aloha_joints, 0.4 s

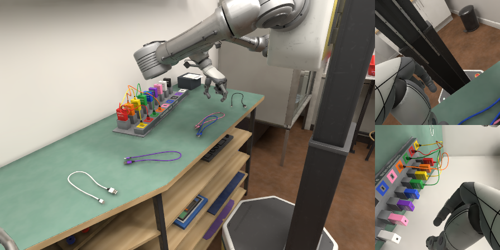R joints 33 41 -39 121 36 -54 -41, 662 -109 1076, 77 -1 -64, 1 100 0, 11, tips 15 31 135, 17 69 136, 7 47 80, -11 43 71. L joints 59 30 -73 116 101 -91 -85, 371 22 943, 0 0 -100, 100 -1 0, 36, tips 13 -15 126, 16 -86 127, 7 -47 80, -11 -43 72. Torso joints 848. Base. Camera -154 916 1373, 54 -69 -48, -80 -59 -4
[1.027, 0.519, -1.273, 2.029, 1.760, -1.581, -1.488, 0.35, 0.013, -0.015, 0.126, 0.016, -0.086, 0.127, 0.007, -0.047, 0.080, -0.011, -0.043, 0.072, 0.568, 0.709, -0.680, 2.119, 0.627, -0.951, -0.711, 0.10, 0.015, 0.031, 0.135, 0.017, 0.069, 0.136, 0.007, 0.047, 0.080, -0.011, 0.043, 0.071, 0.848, 0.000, 0.000, 0.000]

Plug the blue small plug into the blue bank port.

[1.002, 0.506, -1.298, 1.998, 1.723, -1.570, -1.514, 0.21, 0.016, -0.026, 0.122, 0.018, -0.076, 0.123, 0.007, -0.047, 0.081, -0.011, -0.044, 0.071, 0.569, 0.709, -0.680, 2.118, 0.627, -0.951, -0.711, 0.10, 0.015, 0.031, 0.135, 0.016, 0.070, 0.136, 0.007, 0.047, 0.080, -0.011, 0.043, 0.071, 0.848, 0.000, 0.000, 0.001]
